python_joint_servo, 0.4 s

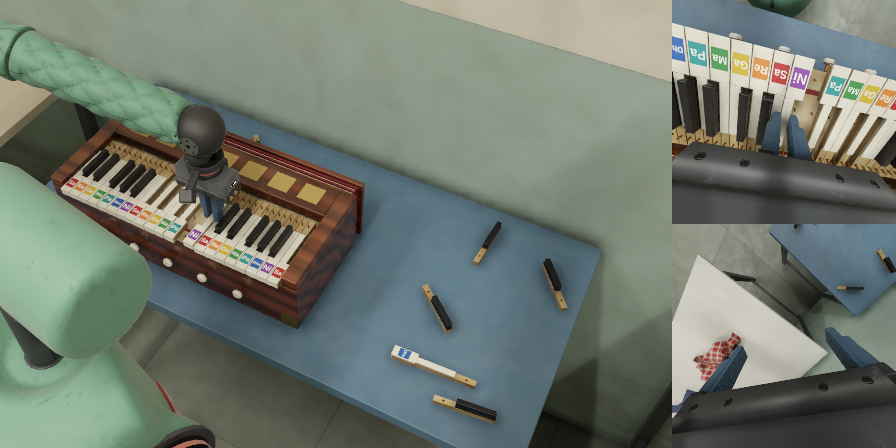R joints 119 57 -105 88 -75 100 -130, 809 -462 437, 0 0 -100, 35 94 0, 110. L joints 116 74 -123 141 87 -79 84, 486 325 154, 0 0 -100, -31 95 0, 11. Torso joints 570. Camera -18 -520 1243, 46 46 -76, 72 -69 1
right.servo_j([2.083, 0.993, -1.832, 1.529, -1.303, 1.749, -2.262])
right.gripper.move(0.110)
left.servo_j([2.023, 1.291, -2.155, 2.463, 1.525, -1.386, 1.459])
left.gripper.move(0.011)
torso.move(0.570)

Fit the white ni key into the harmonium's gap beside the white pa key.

left.servo_j([2.022, 1.292, -2.155, 2.462, 1.525, -1.386, 1.458])
left.gripper.move(0.026)
